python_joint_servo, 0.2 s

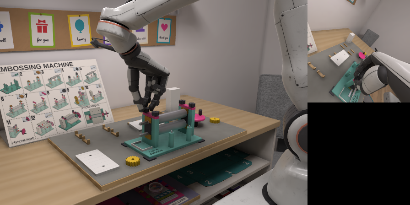R joints -28 11 103 -67 99 89, 544 99 160, 1 -2 -100, 15 -99 2, 11, tips 19 51 175, 34 81 177, 8 87 178, -14 62 79, -31 60 72. Torso joints 476. Base. Camera -160 634 415, 75 -61 -27, -63 -78 2
arm.servo_j([-0.486, 0.189, 1.792, -1.162, 1.727, 1.553])
arm.gripper.move(0.011)
arm.move_thumb(0.019, 0.051, 0.175)
arm.move_index(0.034, 0.081, 0.177)
arm.move_middle(0.008, 0.087, 0.178)
arm.move_ring(-0.014, 0.062, 0.079)
arm.move_little(-0.031, 0.060, 0.072)
torso.move(0.476)
base.move(0.000, 0.000, 0.000)

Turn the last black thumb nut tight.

arm.servo_j([-0.486, 0.192, 1.789, -1.165, 1.735, 1.556])
arm.gripper.move(0.012)
arm.move_thumb(0.019, 0.050, 0.175)
arm.move_index(0.034, 0.082, 0.177)
arm.move_middle(0.008, 0.088, 0.178)
arm.move_little(-0.030, 0.059, 0.072)
